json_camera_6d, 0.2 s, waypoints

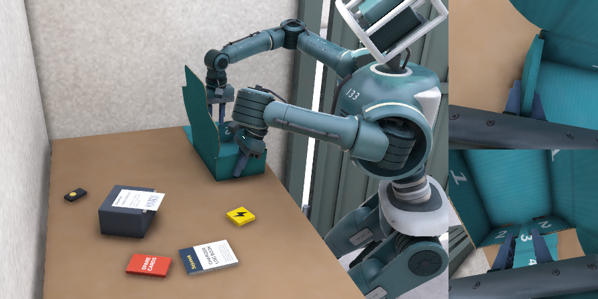R -29 -93 1616, -2 88 47, -94 14 -31, 29. L 34 63 1451, -40 86 30, -33 -44 83, 10. Base. Camera 756, 1 -89 -47
{"right": {"position": [-0.029, -0.093, 1.616], "rotation": [0.334, 0.446, -0.830, -0.942, 0.137, -0.306], "gripper": 0.029}, "left": {"position": [0.034, 0.063, 1.451], "rotation": [-0.852, -0.236, -0.468, -0.334, -0.444, 0.832], "gripper": 0.010}, "base": [0.000, 0.000, 0.000]}

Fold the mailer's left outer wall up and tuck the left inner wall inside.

{"right": {"position": [-0.028, -0.096, 1.615], "rotation": [0.335, 0.448, -0.829, -0.942, 0.139, -0.305], "gripper": 0.041}, "left": {"position": [0.036, 0.063, 1.448], "rotation": [-0.850, -0.248, -0.465, -0.325, -0.448, 0.833], "gripper": 0.008}, "base": [0.000, 0.000, 0.000]}
